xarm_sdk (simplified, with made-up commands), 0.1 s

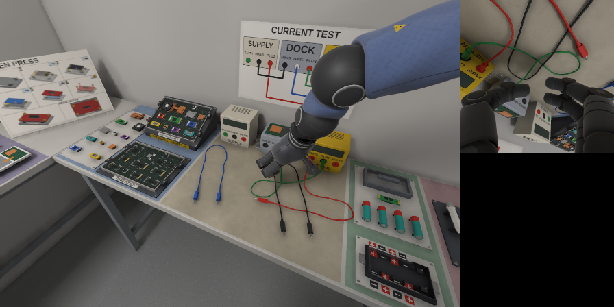R 607 120 86, 37 26 -90, -78 61 -15, 24, tips 0 -24 159, 15 23 160, -15 23 160. Camera 130 37 530, 67 36 -65, 47 -88 0
arm.set_servo_cartesian([606.9, 120.3, 86.4, -170.7, 24.9, -123.9])
arm.set_gripper_position(134)
arm.move_thumb(0.0, -23.9, 158.6)
arm.move_index(15.2, 22.7, 160.4)
arm.move_middle(-15.2, 22.7, 160.3)

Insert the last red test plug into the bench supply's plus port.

arm.set_servo_cartesian([578.0, 118.1, 85.9, -168.9, 18.1, -108.7])
arm.set_gripper_position(133)
arm.move_thumb(0.0, -24.7, 158.6)
arm.move_index(15.2, 23.3, 159.6)
arm.move_middle(-15.2, 23.2, 159.6)
